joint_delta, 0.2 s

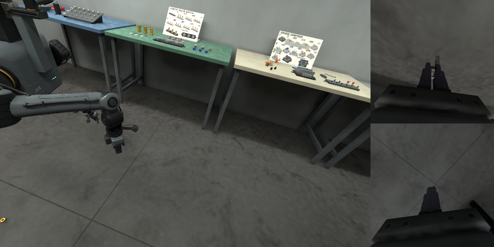R joints 112 44 -119 97 -76 14 -70, 515 -294 594, 0 0 -100, 51 -86 0, 0. L joints -47 -8 15 101 21 -38 54, 74 417 177, 10 42 -90, -99 11 -6, 12. Torso joints 9. Base. Camera 725 -814 1232, 14 77 -63, 99 -5 16

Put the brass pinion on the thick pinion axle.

R500499500499499500500500 L499500500501501501500488 B500500461
